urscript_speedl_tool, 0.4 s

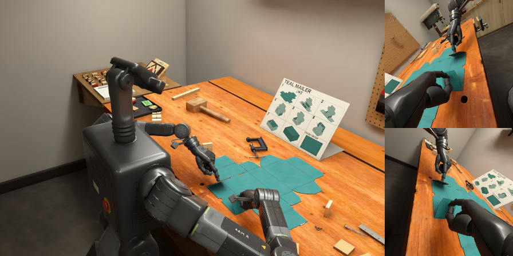R 201 904 1042, -9 98 17, -1 -18 98, 0, tips 32 78 95, 29 110 121, 6 40 64, -9 38 59, -22 37 55. L 60 905 1277, 11 98 -16, -86 17 48, 0, tips 33 -78 94, 29 -110 121, 6 -40 64, -10 -38 58, -22 -38 54. Base. Camera 934, 0 46 89, 100 0 0

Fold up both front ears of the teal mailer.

speedl(in_tool([0.010, 0.019, 0.062, 0.00, 0.00, 0.00]), a=5) # right
rq_move(255) # right
set_thumb([0.000, 0.000, 0.000]) # right
set_index([0.000, 0.000, 0.000]) # right
set_middle([0.000, 0.000, 0.000]) # right
set_ring([0.000, 0.000, 0.000]) # right
set_little([0.000, 0.000, 0.000]) # right
speedl(in_tool([0.010, -0.018, 0.060, 0.00, 0.00, 0.00]), a=5) # left
rq_move(255) # left
set_thumb([0.000, 0.000, 0.000]) # left
set_index([0.000, 0.000, 0.000]) # left
set_middle([0.000, 0.000, 0.000]) # left
set_ring([0.000, 0.000, 0.000]) # left
set_little([0.000, 0.000, 0.000]) # left
set_base([0.000, 0.000, 0.000])
